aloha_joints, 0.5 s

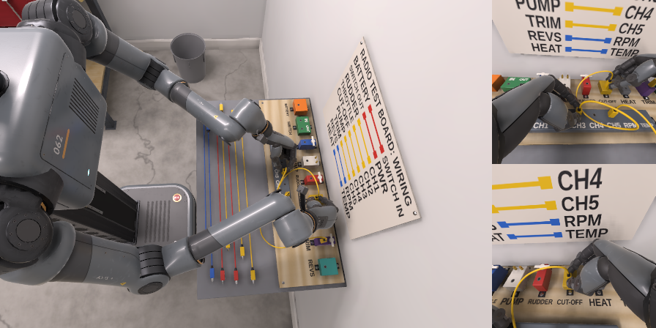R joints 25 13 -16 84 24 -57 52, 688 -101 54, 8 61 -79, 96 -26 -10, 0, tips 15 34 123, 24 57 125, 6 45 64, -14 43 56. L joints 20 23 -39 101 14 -57 82, 599 12 50, 7 -62 -79, -95 -27 13, 0, tips 16 -36 123, 25 -59 125, 6 -45 63, -14 -43 57. Torso joints 714. Base. Camera 418 -299 850, 7 38 -92, 100 -7 5
[0.343, 0.398, -0.687, 1.758, 0.245, -0.997, 1.424, 0.00, 0.016, -0.036, 0.123, 0.025, -0.059, 0.125, 0.006, -0.045, 0.063, -0.014, -0.043, 0.057, 0.436, 0.227, -0.286, 1.465, 0.426, -0.994, 0.901, 0.00, 0.015, 0.034, 0.123, 0.024, 0.057, 0.125, 0.006, 0.045, 0.064, -0.014, 0.043, 0.056, 0.714, 0.000, 0.000, 0.000]

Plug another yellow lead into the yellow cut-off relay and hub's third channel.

[0.339, 0.398, -0.688, 1.756, 0.241, -0.991, 1.424, 0.09, 0.016, -0.029, 0.123, 0.025, -0.065, 0.124, 0.006, -0.044, 0.069, -0.014, -0.042, 0.062, 0.430, 0.225, -0.288, 1.464, 0.421, -0.981, 0.898, 0.11, 0.016, 0.027, 0.123, 0.024, 0.065, 0.124, 0.006, 0.044, 0.069, -0.014, 0.042, 0.061, 0.714, 0.000, 0.000, 0.000]
